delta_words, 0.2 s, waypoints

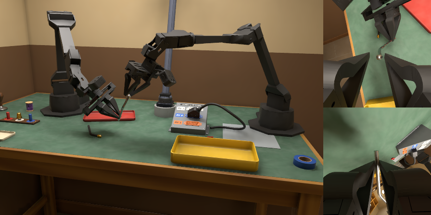R -153 308 974, 76 63 -15, 55 -50 67, 7. L -102 211 914, -51 86 7, 49 22 84, 28. Camera 384, 0 27 96, 100 -2 0

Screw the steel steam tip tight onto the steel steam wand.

R right 0 tipaway 0 close 7 L up 1 tipaway 9 ccw 13 tipright 1
